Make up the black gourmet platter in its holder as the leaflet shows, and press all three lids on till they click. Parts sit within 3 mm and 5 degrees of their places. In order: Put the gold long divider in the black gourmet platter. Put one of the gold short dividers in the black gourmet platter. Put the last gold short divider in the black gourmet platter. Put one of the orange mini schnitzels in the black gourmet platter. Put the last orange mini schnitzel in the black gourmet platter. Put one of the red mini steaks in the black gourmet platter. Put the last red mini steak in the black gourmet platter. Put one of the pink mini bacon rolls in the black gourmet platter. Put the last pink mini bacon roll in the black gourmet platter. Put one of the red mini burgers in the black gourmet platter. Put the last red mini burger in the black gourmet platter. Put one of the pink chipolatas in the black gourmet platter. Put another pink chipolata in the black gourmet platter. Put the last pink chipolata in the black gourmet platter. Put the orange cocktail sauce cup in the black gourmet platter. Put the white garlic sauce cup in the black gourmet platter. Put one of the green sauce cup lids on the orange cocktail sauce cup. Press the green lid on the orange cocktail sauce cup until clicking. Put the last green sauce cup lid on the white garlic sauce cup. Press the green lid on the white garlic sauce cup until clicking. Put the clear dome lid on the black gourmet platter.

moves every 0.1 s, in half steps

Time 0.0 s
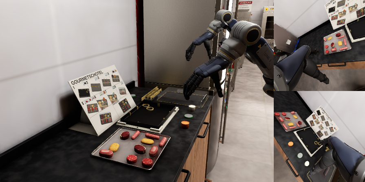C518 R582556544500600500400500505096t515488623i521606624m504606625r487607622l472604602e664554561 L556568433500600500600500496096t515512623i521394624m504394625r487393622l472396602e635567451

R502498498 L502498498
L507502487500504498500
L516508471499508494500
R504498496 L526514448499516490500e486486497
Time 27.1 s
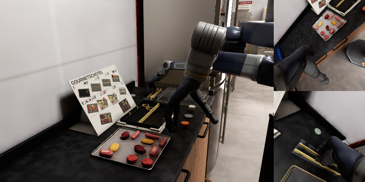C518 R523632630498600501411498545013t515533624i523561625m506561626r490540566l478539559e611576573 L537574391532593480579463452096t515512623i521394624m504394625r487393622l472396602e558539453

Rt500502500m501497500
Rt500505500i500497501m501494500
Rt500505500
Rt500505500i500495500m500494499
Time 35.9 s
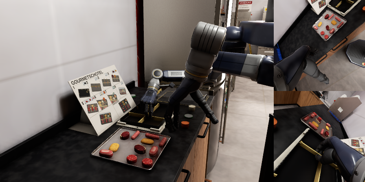C518 R514631530492599487457485411006t515536624i524557625m507557625r490541558l479538554e603588567 L537574391532593480579463452096t515512623i521394624m504394625r487393622l472396602e558539453

Rt500495500m500506500r500499504l500500502
Rl500501504
Rr500498503
Rr500500502l500501503
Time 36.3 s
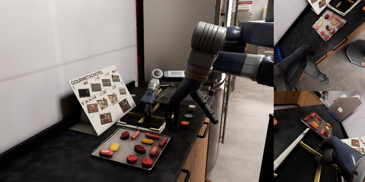C518 R514631530492599487457485411014t515532624i524561625m507562626r491539562l479539558e603588567 L537574391532593480579463452096t515512623i521394624m504394625r487393622l472396602e558539453

Rr500500502
hold
Rr500500502
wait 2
R502486498r499501501
R502472500
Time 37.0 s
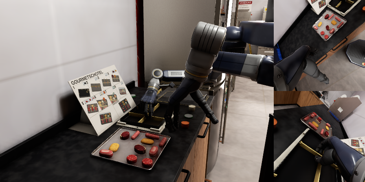C518 R514630530492599487457485411014t515532624i524561625m507562626r490539565l479539559e603588567 L537574391532593480579463452096t515512623i521394624m504394625r487393622l472396602e558539453

R502458502500508500500
R502446504500518500500
R504442518502526500500e519478514
R501446536504532498500e523474516
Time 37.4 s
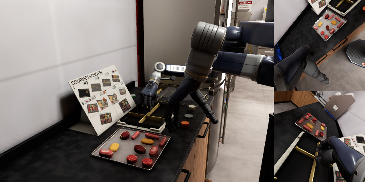C518 R514619533491599489447486417014t515532624i524561625m507562626r490540566l479539559e606584569 L537574391532593481579463452096t515512623i521394624m504394625r487393622l472396602e558539453

R499464556502536498500e525480512
R498480572502536498500
R497490587502536498500
R498496593502536498500
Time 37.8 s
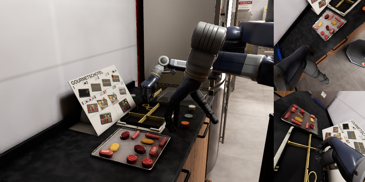C518 R514614549490599493426488434014t515532624i524561625m507562626r490540566l479539559e611581571 L537574391532593480579463452096t515512623i521394624m504394625r487393622l472396602e558539453

R498498593502536498500e516488505
R498498593502536498500e513484507
R498498593502536498500e507486507
R500500592502536498500e505488506
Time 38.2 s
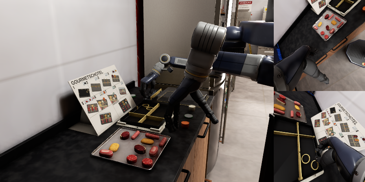C518 R513614570491600496410490457014t515532624i524561625m507562626r490540566l479539559e614578572 L537574391532593481579463452096t515512623i521394624m504394625r487393622l472396602e558539453

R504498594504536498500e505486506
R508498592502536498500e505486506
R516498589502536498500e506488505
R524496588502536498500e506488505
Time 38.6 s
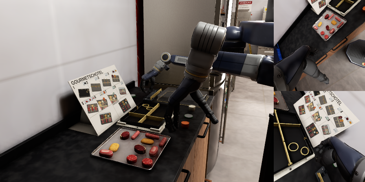C518 R515614591493600499402493484014t515532624i524561625m507562626r490540566l479539559e616575573 L537574391532593481579463452096t515512623i521394624m504394625r487393622l472396602e558539453

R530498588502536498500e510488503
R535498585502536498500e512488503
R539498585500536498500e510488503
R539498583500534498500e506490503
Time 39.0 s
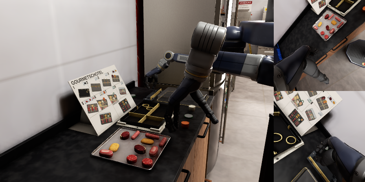C518 R521614609494600501400494508014t515532624i524561625m507562626r490540566l479539559e619573574 L537574391532593481579463452096t515512623i521394624m504394625r487393622l472396602e558539453

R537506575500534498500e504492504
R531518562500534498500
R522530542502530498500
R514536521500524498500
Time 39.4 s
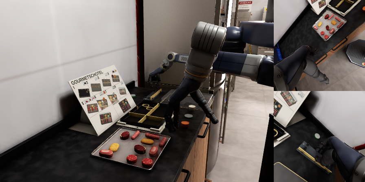C518 R529618626497600501407496536014t515532624i524561625m507562626r490540566l479539559e620573574 L537574391532593480579463452096t515512623i521394624m504394625r487393622l472396602e558539453

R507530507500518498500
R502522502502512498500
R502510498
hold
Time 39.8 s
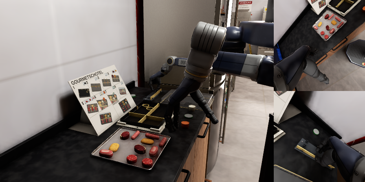C518 R529624627498600502411498545014t515532624i524561625m507562626r490540566l479539559e619575573 L537574391532593481579463452096t515512623i521394624m504394625r487393622l472396602e558539453

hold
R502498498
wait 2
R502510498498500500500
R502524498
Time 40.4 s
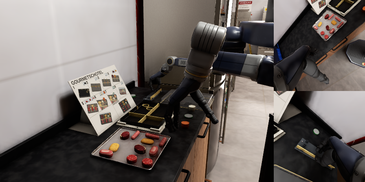C518 R529625627498600501411498545014t515532624i524561625m507562626r490540566l479539559e619575573 L537574391532593481579463452096t515512623i521394624m504394625r487393622l472396602e558539453

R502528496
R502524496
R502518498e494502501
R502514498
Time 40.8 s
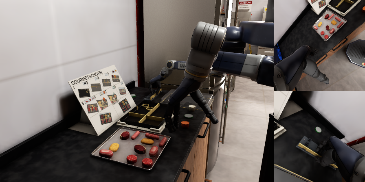C518 R529631627498600501411498545014t515532624i524561625m507562626r490540566l479539559e618577572 L537574391532593480579463452096t515512623i521394624m504394625r487393622l472396602e558539453

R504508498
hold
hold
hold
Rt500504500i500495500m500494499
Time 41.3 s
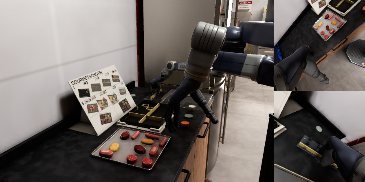C518 R529632627498600501411498545014t515532624i524561625m507562626r490540566l479539559e618578572 L537574391532593480579463452096t515512623i521394624m504394625r487393622l472396602e558539453

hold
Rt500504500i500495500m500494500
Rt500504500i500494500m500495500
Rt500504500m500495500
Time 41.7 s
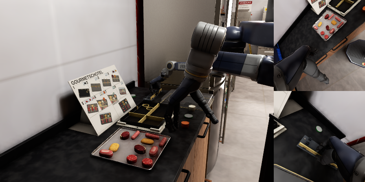C518 R529632627498600501411498545002t515537624i524554626m507554625r490540566l479539559e618578572 L537574391532593480579463452096t515512623i521394624m504394625r487393622l472396602e558539453

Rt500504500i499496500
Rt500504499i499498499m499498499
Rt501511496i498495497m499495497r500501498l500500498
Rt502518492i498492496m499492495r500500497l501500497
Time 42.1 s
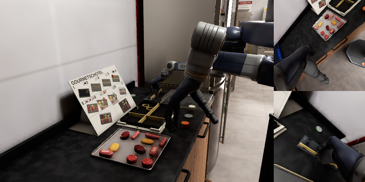C518 R529632627498600501411498545000t515538624i524553626m506553625r490540565l479539559e618578572 L537574391532593481579463452096t515512623i521394624m504394625r487393622l472396602e558539453

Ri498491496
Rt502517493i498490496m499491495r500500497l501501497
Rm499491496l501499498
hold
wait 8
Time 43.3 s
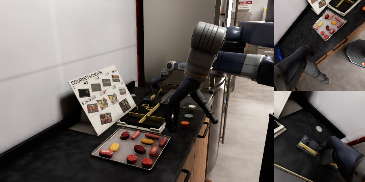C518 R529632627498600501411498545000t515539624i525552625m506552625r490540561l479538555e618578572 L537574391532593480579463452096t515512623i521394624m504394625r487393622l472396602e558539453

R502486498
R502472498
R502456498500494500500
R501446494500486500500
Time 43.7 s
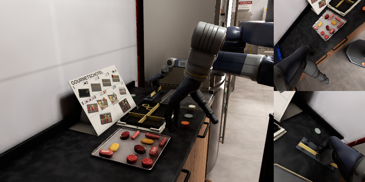C518 R529627627498600501410498543000t515539624i525552625m506552625r490540561l479538555e619576573 L537574391532593480579463452096t515512623i521394624m504394625r487393622l472396602e558539453

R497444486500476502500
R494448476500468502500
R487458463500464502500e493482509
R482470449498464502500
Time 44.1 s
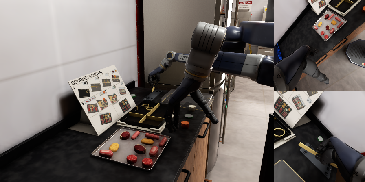C518 R527615620497600501402497519000t515539624i525552625m506552625r490540561l479538555e618572574 L537574391532593480579463452096t515512623i521394624m504394625r487393622l472396602e558539453

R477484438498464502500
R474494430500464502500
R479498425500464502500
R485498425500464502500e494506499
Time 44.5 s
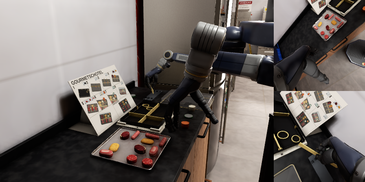C518 R521614605495600500401495491000t515539624i525552625m506552625r490540561l479538555e616574574 L537574391532593480579463452096t515512623i521394624m504394625r487393622l472396602e558539453

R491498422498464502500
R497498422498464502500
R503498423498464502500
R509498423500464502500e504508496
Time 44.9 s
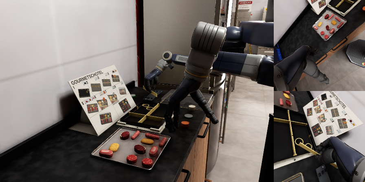C518 R520614588494600498407494463000t515539624i525552625m506552625r490540561l479538555e616576573 L537574391532593480579463452096t515512623i521394624m504394625r487393622l472396602e558539453

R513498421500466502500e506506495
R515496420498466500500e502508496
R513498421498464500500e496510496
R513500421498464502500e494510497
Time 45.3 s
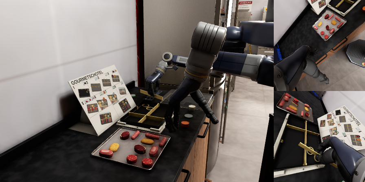C518 R523614570494600496421493440000t515539624i525552625m506552625r490540561l479538555e617578572 L537574391532593480579463452096t515512623i521394624m504394625r487393622l472396602e558539453

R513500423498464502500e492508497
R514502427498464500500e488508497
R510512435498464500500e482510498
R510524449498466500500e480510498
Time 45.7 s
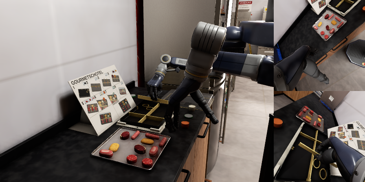C518 R525616555495600493440492420000t515539624i525552625m506552625r490540561l479538555e615580571 L537574391532593480579463452096t515512623i521394624m504394625r487393622l472396602e558539453

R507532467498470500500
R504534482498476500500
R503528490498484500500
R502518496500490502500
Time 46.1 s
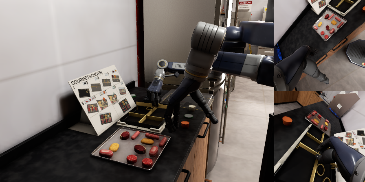C518 R525623552496600491454490412000t515539624i525552625m506552625r490540561l479538555e611582570 L537574391532593480579463452096t515512623i521394624m504394625r487393622l472396602e558539453

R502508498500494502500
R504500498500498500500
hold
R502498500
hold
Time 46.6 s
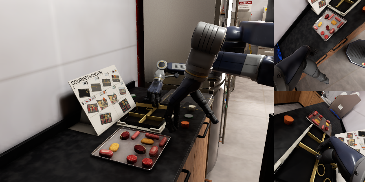C518 R525624552496600491455490411000t515539624i525552625m506552625r490540561l479538555e611583570 L537574391532593481579463452096t515512623i521394624m504394625r487393622l472396602e558539453

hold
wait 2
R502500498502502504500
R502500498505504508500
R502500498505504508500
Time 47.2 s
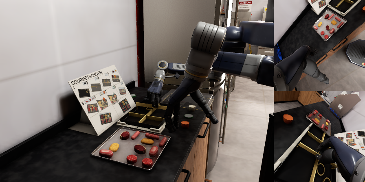C518 R525624552493600493454491412000t515539624i525552625m506552625r490540561l479538555e612584569 L537574391532593480579463452096t515512623i521394624m504394625r487393622l472396602e558539453

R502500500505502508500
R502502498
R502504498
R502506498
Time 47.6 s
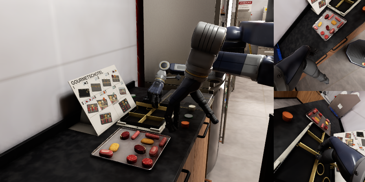C518 R525625552490599495454491412000t515539624i525552625m506552625r490540561l479538555e614585568 L537574391532593481579463452096t515512623i521394624m504394625r487393622l472396602e558539453

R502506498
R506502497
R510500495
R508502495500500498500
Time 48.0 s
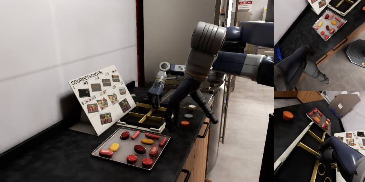C518 R525626552490599495454491412000t515539624i525552625m506552625r490540561l479538555e615586568 L537574391532593480579463452096t515512623i521394624m504394625r487393622l472396602e558539453

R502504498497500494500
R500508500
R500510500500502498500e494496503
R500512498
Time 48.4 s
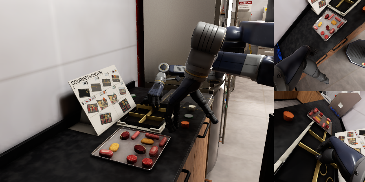C518 R525628552493600494453491412000t515539624i525552625m506552625r490540561l479538555e613585568 L537574391532593480579463452096t515512623i521394624m504394625r487393622l472396602e558539453

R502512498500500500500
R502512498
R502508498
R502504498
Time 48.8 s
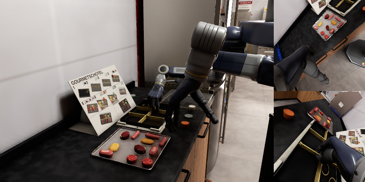C518 R525631552493600494453491412000t515539624i525552625m506552625r490540561l479538555e613586567 L537574391532593481579463452096t515512623i521394624m504394625r487393622l472396602e558539453

hold
hold
Rt501509497i498495498m500495498
Rt501500500i500499500m500499500
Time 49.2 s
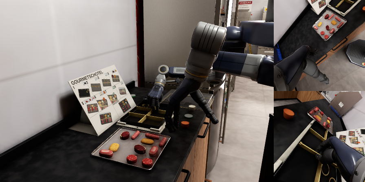C518 R525631552493600494453491412000t515539624i525552625m506552626r490540561l479538555e613586567 L537574391532593481579463452096t515512623i521394624m504394625r487393622l472396602e558539453

Rt500499500i500502500m500501500
Rt500498500i500503500m500503500
Rt500497500i500504500m500504500
Rt500494500i500507500m500508500r500500501l500500501
